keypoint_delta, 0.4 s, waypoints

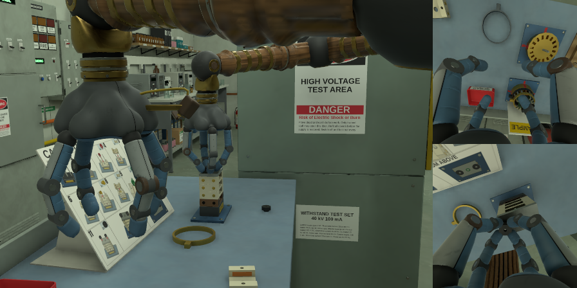R -27 280 1265, 0 100 0, 97 0 24, 21, tips 0 -19 178, 20 -1 178, 1 21 178, -20 0 178. L -145 195 599, 0 100 0, 68 0 -73, 99, tips 0 59 179, 60 0 179, 0 -59 179, -59 0 179. Camera 1274, 0 17 99, 100 2 0

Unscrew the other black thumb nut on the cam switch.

R500499500496499501507499496t500499500i501500500m500501500r499500500 L500500500503500496497500503t500500500i500500500m500500500r500500500
